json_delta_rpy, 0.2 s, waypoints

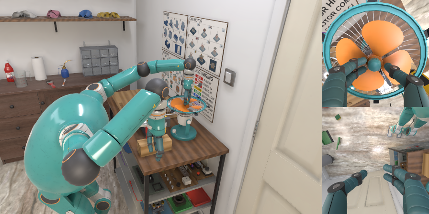R 360 -362 331, 1 0 -100, -17 99 -1, 36, tips 0 -27 145, 12 26 147, -12 26 146. L 611 244 242, 0 1 -100, -38 -93 -1, 40, tips 0 29 146, 12 -28 147, -12 -28 147. Base. Camera 287 -989 821, 12 89 -44, 99 -12 3

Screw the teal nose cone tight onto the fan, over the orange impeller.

{"right": {"position": {"x": 0.2, "y": -0.1, "z": -0.2}, "rotation": {"roll": 0.0, "pitch": 0.1, "yaw": 0.0}, "thumb": {"thumb_x": 0.0, "thumb_y": 0.0, "thumb_z": -0.1}, "index": {"index_x": 0.0, "index_y": -0.3, "index_z": -0.7}, "middle": {"middle_x": 0.0, "middle_y": -0.3, "middle_z": -0.1}}, "left": {"position": {"x": 1.1, "y": -0.2, "z": 0.0}, "rotation": {"roll": 0.1, "pitch": -0.5, "yaw": 26.3}, "grip": 0.32, "thumb": {"thumb_x": 0.0, "thumb_y": 0.5, "thumb_z": 0.2}, "index": {"index_x": 0.0, "index_y": -0.4, "index_z": 0.1}, "middle": {"middle_x": 0.0, "middle_y": -1.0, "middle_z": 0.2}}, "base": {"forward": -0.1, "left": 0.0, "turn_left": 0.0}}
